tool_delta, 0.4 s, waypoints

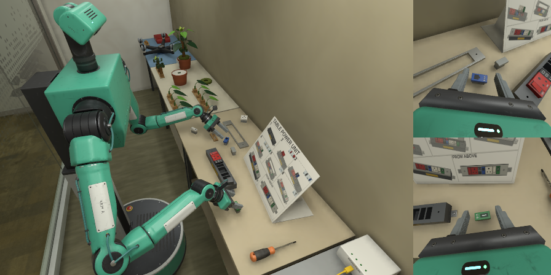R 91 862 642, 65 70 28, 39 0 -92, 60. L 68 867 1130, 73 58 -36, -43 -2 -90, 59. Base. Camera 942, -3 62 78, 100 4 0

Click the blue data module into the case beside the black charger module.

R500500500 L479499531501500500500 B500500500
